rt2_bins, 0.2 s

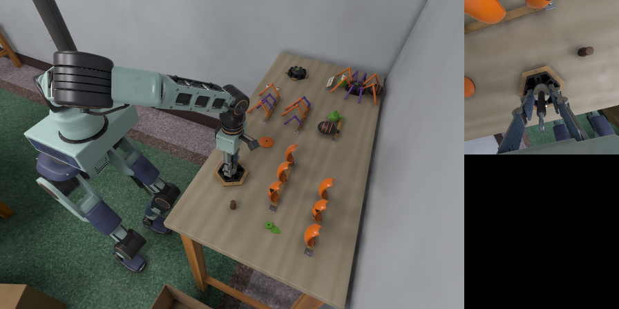R 483 146 842, -1 0 -100, 0 -100 0, 36. Base. Camera 720 -367 1569, -27 59 -76, 90 43 1

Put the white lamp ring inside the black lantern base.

0 128 128 128 128 128 128 155 128 128 128
